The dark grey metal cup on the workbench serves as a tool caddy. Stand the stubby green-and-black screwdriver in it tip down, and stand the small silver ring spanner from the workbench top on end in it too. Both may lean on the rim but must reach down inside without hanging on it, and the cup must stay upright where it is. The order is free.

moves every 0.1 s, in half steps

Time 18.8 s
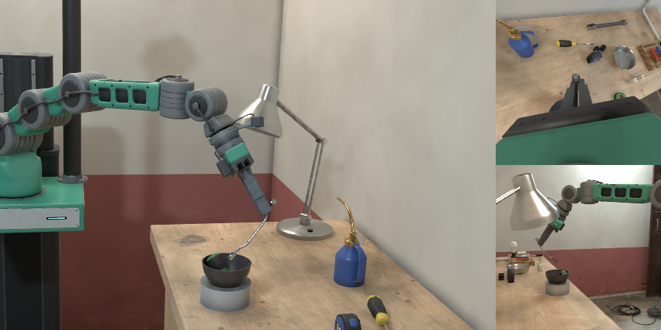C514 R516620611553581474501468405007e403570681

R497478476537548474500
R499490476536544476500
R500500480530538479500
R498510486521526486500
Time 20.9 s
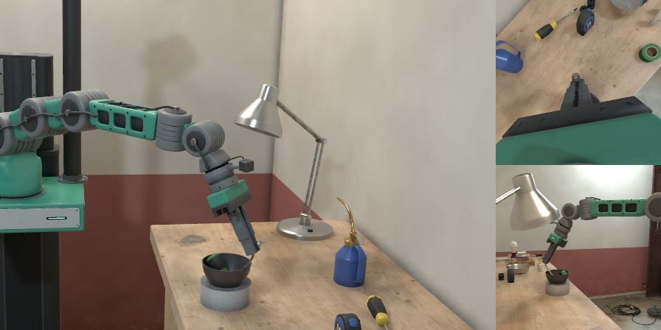C514 R510643610544588482462500408007e404580676

R498508504500500502534
hold
hold
hold
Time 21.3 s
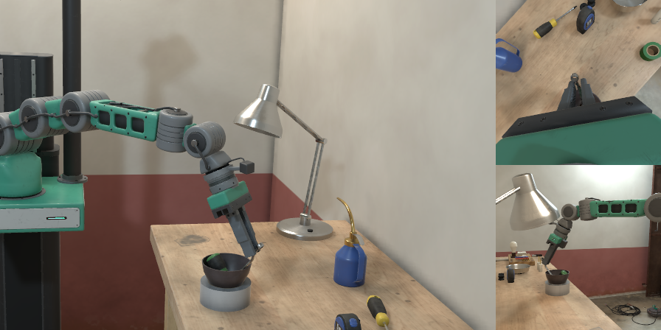C514 R510644610543588482461500408019e405580676

hold
hold
hold
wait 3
R498496500
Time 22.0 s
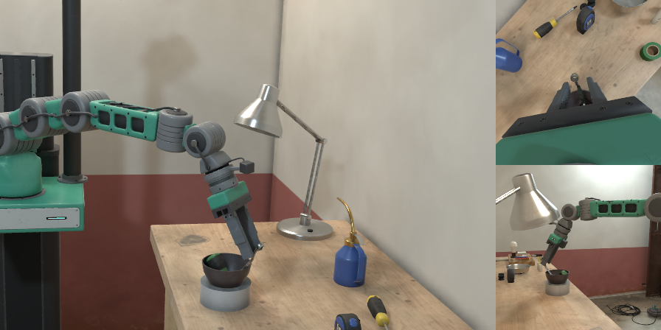C514 R510644610543588482461500408041e405580676

R494488501
R488470503
R485450506
R479428508
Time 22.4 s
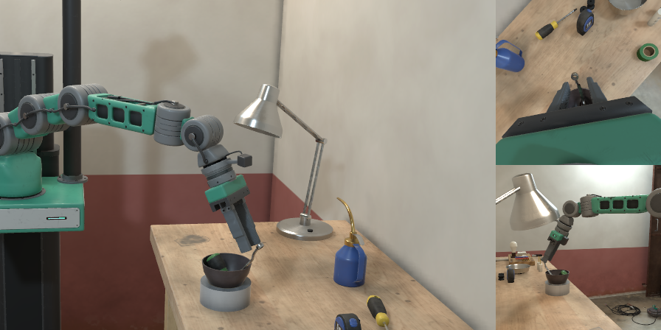C514 R508639611543588482461500408041e403576677

R475414509
R475404509
R477404509
R483412508
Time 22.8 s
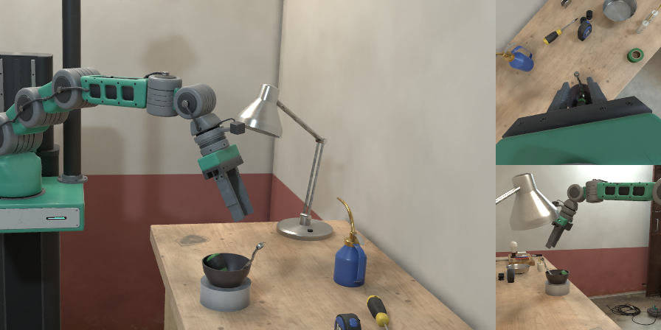C514 R504621612543588482461500408041e399566679

R487426506
R490452505
R494474503
R498492500
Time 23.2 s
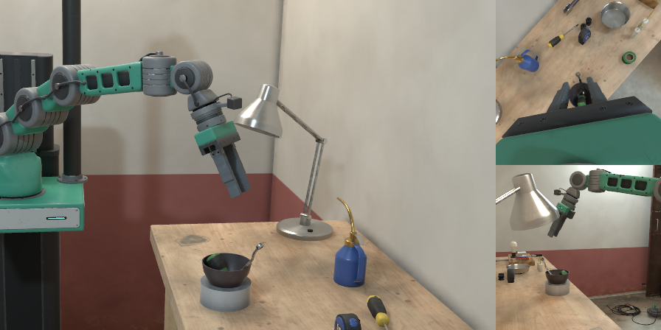C514 R502611613543588482461500408041e398565679

R500496500
hold
hold
hold
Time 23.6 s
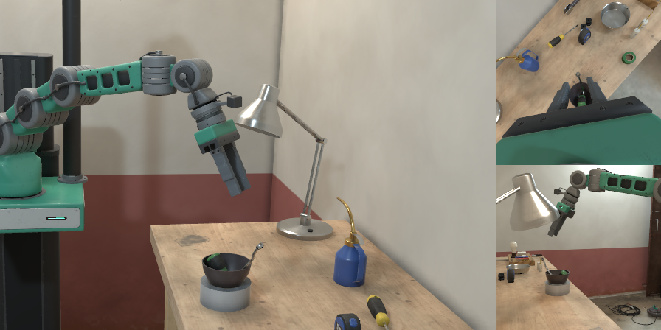C514 R502610613543588482461500408041e398566678

hold
hold
hold
hold
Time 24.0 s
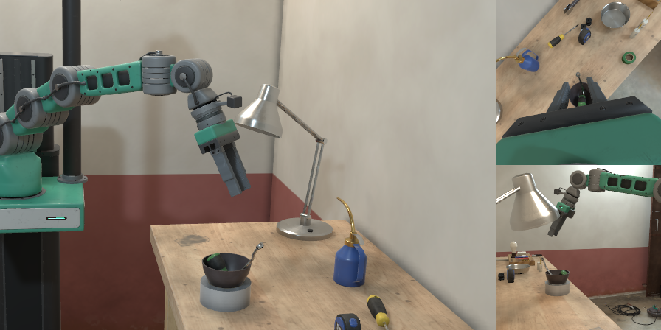C514 R502610613543588482461500408041e398566678

hold
hold
hold
hold
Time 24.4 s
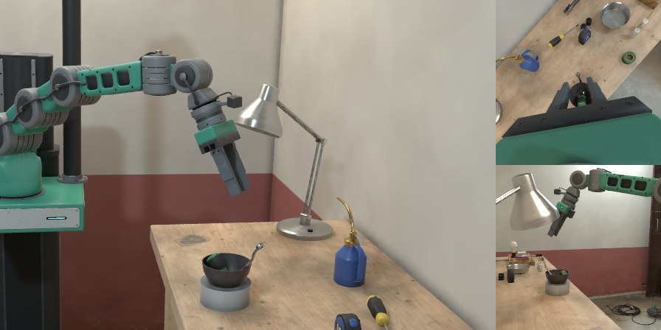C514 R502610613543588482461500408041e398566678

done
